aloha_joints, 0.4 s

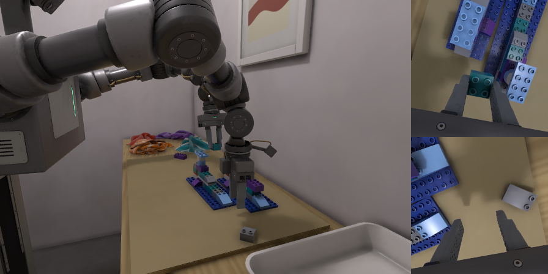R joints 108 20 -127 88 -60 18 -19, 582 -212 76, 0 0 -100, -6 -100 0, 49. L joints 108 13 -113 79 -63 23 -97, 612 90 152, 5 -20 -98, -97 -23 0, 31. Torso joints 658. Base. Camera 362 -729 361, 24 95 -20, 97 -25 -1
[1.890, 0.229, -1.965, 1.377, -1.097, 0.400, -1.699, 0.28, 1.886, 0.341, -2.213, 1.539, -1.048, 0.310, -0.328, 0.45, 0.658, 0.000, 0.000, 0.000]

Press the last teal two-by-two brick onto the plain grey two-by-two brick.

[1.908, 0.038, -1.903, 1.312, -1.119, 0.423, -1.594, 0.00, 1.883, 0.413, -2.205, 1.542, -1.074, 0.296, -1.071, 0.45, 0.658, 0.000, 0.000, 0.000]
